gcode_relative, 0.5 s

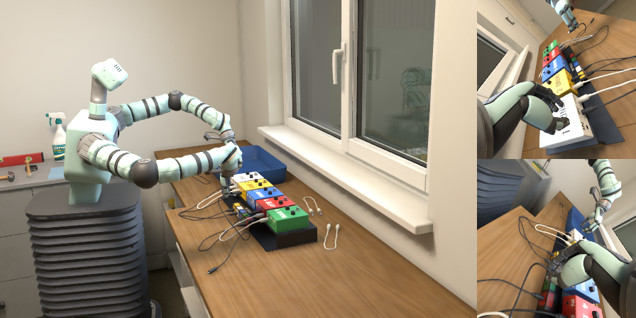R 532 -289 150, -1 1 -100, 6 100 1, 5, tips 13 30 104, 20 46 106, 4 49 105. L 599 24 153, 0 0 -100, -50 86 0, 20, tips 13 -23 105, 20 -56 105, 5 -56 105. Base. Camera 388 -2038 804, 11 95 -29, 99 -13 -5

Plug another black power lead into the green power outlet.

T1 G91 G1 X4.6 Y23.7 Z2.3 A0.0 B-0.2 C17.3 S0.0
T2 G91 G1 X0.0 Y0.3 Z0.1 A0.0 B0.0 C0.0 S19.5
